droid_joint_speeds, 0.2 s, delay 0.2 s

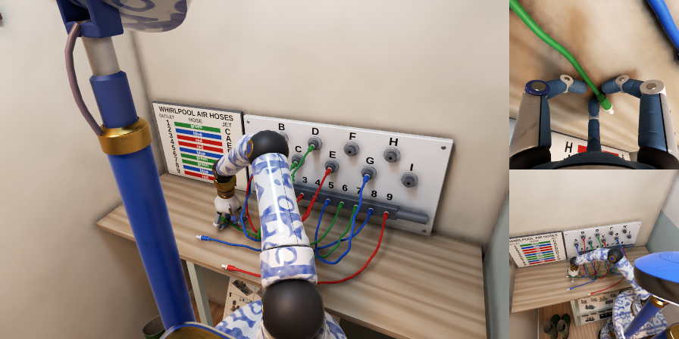R joints -31 55 25 79 -31 43 -40, 468 435 881, 11 12 -99, -30 95 8, 26, tips 0 -21 132, 18 10 132, -19 10 133. Torso joints 581. Base. Camera -292 -167 1655, 73 46 -50, 49 -87 -7

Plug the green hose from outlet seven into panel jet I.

[0.00, 0.00, 0.00, 0.00, 0.00, 0.00, 0.00, 0.85, 0.000, 0.014, 0.000, -0.015, -0.008, 0.001, 0.020, -0.009, -0.002, 0.000, 0.000, 0.000, 0.00]
